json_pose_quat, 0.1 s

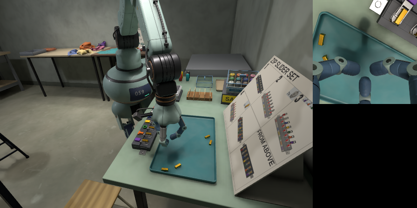R 526 -153 55, -1 0 -100, -62 78 0, 16, tips 0 -16 133, 14 9 133, -14 8 132. Base. Camera 877 -403 433, -75 46 -48, 56 82 -8
{"arm": {"position": [0.526, -0.153, 0.055], "rotation": [0.005, 0.329, -0.944, -0.001], "gripper": 0.016, "thumb": [0.000, -0.016, 0.133], "index": [0.014, 0.009, 0.133], "middle": [-0.014, 0.008, 0.132]}, "base": [0.000, 0.000, 0.000]}

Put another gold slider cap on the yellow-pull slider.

{"arm": {"position": [0.572, -0.160, 0.048], "rotation": [0.001, 0.418, -0.908, 0.001], "middle": [-0.013, 0.008, 0.133]}}
